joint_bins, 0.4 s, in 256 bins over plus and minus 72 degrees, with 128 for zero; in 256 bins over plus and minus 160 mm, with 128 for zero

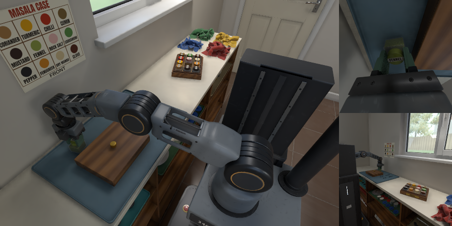R joints 83 71 40 0 69 84, 138 -630 60, 0 0 -100, -23 97 0, 35. Torso joints 541. Base. Camera 405 -60 703, -65 -33 -69, -47 88 2

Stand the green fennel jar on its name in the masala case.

129 119 131 128 133 124 72 128 128 128 128
